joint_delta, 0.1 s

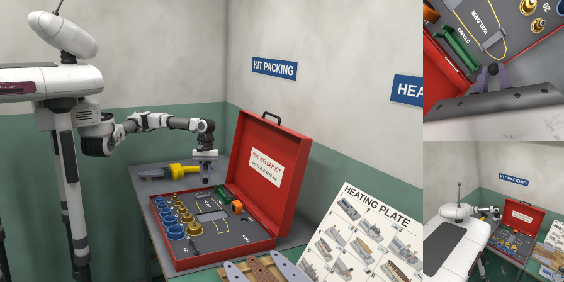R joints -48 90 86 115 77 86 56, 651 -117 94, -13 -21 -97, -84 54 0, 22. Torso joints 583. Base. Camera -6 -1250 676, 49 82 -30, 86 -51 1

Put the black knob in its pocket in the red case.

R581507494472501491447478 B500500500
